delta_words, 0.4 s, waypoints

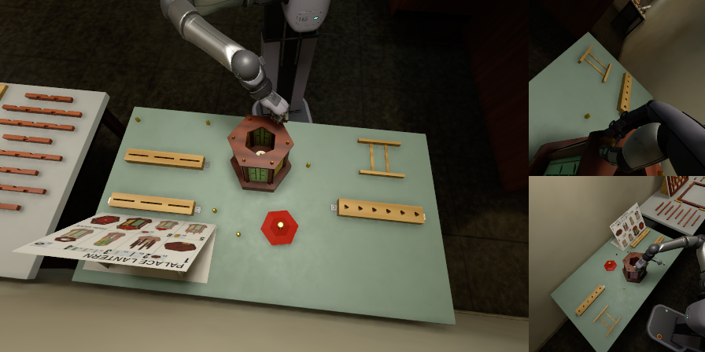R 46 639 440, -3 100 -2, 90 2 -43, 8, tips 13 26 104, 20 47 106, 6 47 105, -9 35 47. Base. Camera 865, 1 93 36, 100 -1 0

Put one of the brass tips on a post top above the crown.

R down 2 close 8t501508498i499496499m499496498r500500500
